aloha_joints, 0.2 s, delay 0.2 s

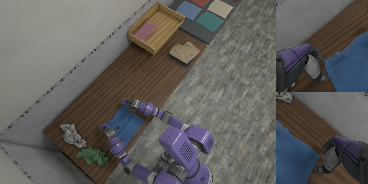R joints 79 10 -28 63 20 -72 16, 699 -124 77, 0 0 -100, 100 9 0, 51, tips 15 14 124, 21 80 125, 4 79 125, -13 80 121. L joints 79 14 -30 64 24 -71 15, 699 145 78, 0 0 -100, -100 9 0, 51, tips 15 -14 124, 21 -80 125, 4 -80 125, -12 -80 122. Torso joints 418. Base. Camera 311 231 1583, 24 -33 -91, -79 -62 2
[1.386, 0.244, -0.527, 1.120, 0.416, -1.243, 0.270, 0.53, 0.015, -0.014, 0.124, 0.021, -0.080, 0.125, 0.004, -0.080, 0.125, -0.012, -0.080, 0.122, 1.383, 0.182, -0.497, 1.104, 0.351, -1.254, 0.272, 0.53, 0.015, 0.014, 0.124, 0.021, 0.080, 0.125, 0.004, 0.079, 0.125, -0.013, 0.080, 0.121, 0.418, 0.000, 0.000, 0.000]

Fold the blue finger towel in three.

[1.393, 0.232, -0.529, 1.083, 0.409, -1.219, 0.268, 0.53, 0.015, -0.014, 0.124, 0.021, -0.080, 0.125, 0.004, -0.079, 0.125, -0.012, -0.080, 0.122, 1.395, 0.169, -0.499, 1.059, 0.346, -1.227, 0.268, 0.48, 0.015, 0.017, 0.124, 0.021, 0.078, 0.125, 0.004, 0.078, 0.125, -0.013, 0.076, 0.121, 0.418, 0.000, 0.000, 0.000]
